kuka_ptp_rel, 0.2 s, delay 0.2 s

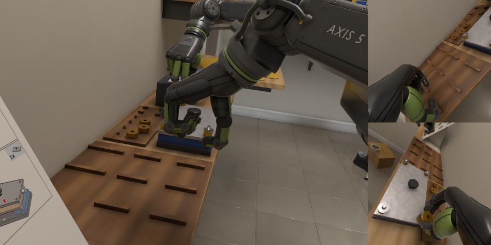R joints 95 53 -95 99 114 -55 -35, 482 -150 91, 1 4 -100, 27 96 4, 20, tips 15 28 124, 24 63 125, 6 64 125, -10 43 56, -22 42 51. L joints 91 80 -82 136 72 -69 45, 391 253 115, 0 0 -100, -96 27 0, 16, tips 17 -25 107, 17 -68 108, 6 -44 74, -10 -40 66, -22 -39 60. Torso joints 333. Base. Camera 330 717 327, 15 -92 -35, -98 -20 10

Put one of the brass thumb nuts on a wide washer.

R: PTP_REL {A1 -0.20, A2 -0.23, A3 -0.05, A4 -0.09, A5 -0.17, A6 0.23, A7 0.08}
R: GRIP(5.7)
L: GRIP(16.4)
